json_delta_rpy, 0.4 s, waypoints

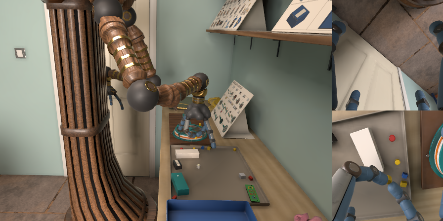R 488 -208 91, -1 -1 -100, 82 57 -2, 7, tips 0 -12 163, 127 0 171, 0 14 163, -127 0 172. L -117 518 1, 0 0 -100, 0 -100 0, 195, tips 0 110 179, 110 0 179, 0 -110 179, -110 0 179. Base. Camera 337 -1375 611, 0 95 -31, 100 1 2

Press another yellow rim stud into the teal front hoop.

{"right": {"position": {"x": 45.2, "y": 113.7, "z": -2.7}, "rotation": {"roll": 0.2, "pitch": -0.4, "yaw": 0.1}, "grip": 0.00, "thumb": {"thumb_x": 0.0, "thumb_y": 3.1, "thumb_z": -2.2}, "index": {"index_x": -0.3, "index_y": 0.0, "index_z": 0.2}, "middle": {"middle_x": 0.0, "middle_y": -5.1, "middle_z": -3.3}, "ring": {"ring_x": 0.1, "ring_y": 0.0, "ring_z": 0.1}}, "left": {"position": {"x": 0.1, "y": 0.5, "z": -0.3}}, "base": {"forward": 0.0, "left": 0.1, "turn_left": 0.0}}
